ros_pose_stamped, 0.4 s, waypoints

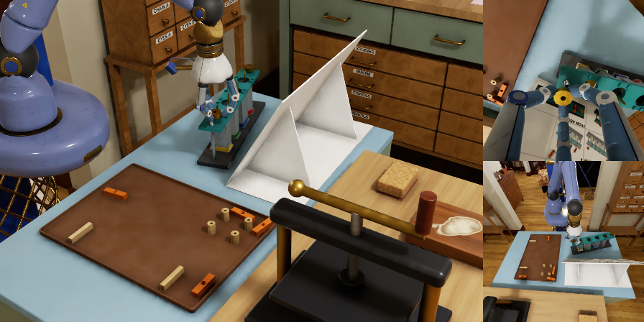R 497 191 951, 1 2 -100, -2 100 1, 24, tips 0 -21 146, 17 9 146, -17 10 146. Base. Camera 1264 -802 1660, -48 68 -56, 83 56 -3
pose: {position: {x: 0.4967, y: 0.1914, z: 0.9506}, orientation: {x: -0.010, y: 1.000, z: 0.008, w: 0.003}}
gripper: {position: 0.0239}
thumb: {thumb_x: 0.0000, thumb_y: -0.0207, thumb_z: 0.1461}
index: {index_x: 0.0175, index_y: 0.0094, index_z: 0.1458}
middle: {middle_x: -0.0166, middle_y: 0.0098, middle_z: 0.1460}
base: {forward: 0.0000, left: 0.0000, turn_left: 0.000}

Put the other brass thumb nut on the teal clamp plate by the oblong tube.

pose: {position: {x: 0.4887, y: 0.1922, z: 0.9488}, orientation: {x: -0.010, y: 1.000, z: 0.007, w: 0.003}}
gripper: {position: 0.0089}
thumb: {thumb_x: 0.0000, thumb_y: -0.0109, thumb_z: 0.1422}
index: {index_x: 0.0053, index_y: 0.0027, index_z: 0.1398}
middle: {middle_x: -0.0041, middle_y: 0.0027, middle_z: 0.1402}
base: {forward: 0.0001, left: 0.0000, turn_left: 0.000}
